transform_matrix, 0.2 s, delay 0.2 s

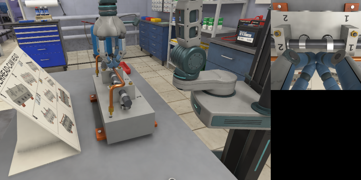R 520 150 217, 0 0 -100, 38 93 0, 4, tips 0 -11 158, 11 0 159, 0 12 159, -12 0 158. Base. Camera 386 738 413, 8 -88 -47, -100 -8 -3
matrix: -0.925 0.379 0.002 0.520 0.379 0.925 0.001 0.150 -0.001 0.002 -1.000 0.217; gripper: 0.004; thumb: 0.000 -0.011 0.158; index: 0.011 0.000 0.159; middle: 0.000 0.012 0.159; ring: -0.012 0.000 0.158
base: 0.000 0.000 0.000

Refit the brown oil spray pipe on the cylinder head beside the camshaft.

matrix: -0.925 0.380 0.002 0.520 0.380 0.925 0.002 0.150 -0.002 0.002 -1.000 0.212; gripper: 0.000; thumb: 0.000 0.024 0.131; index: -0.036 0.000 0.113; middle: 0.000 -0.037 0.113; ring: 0.035 0.000 0.114
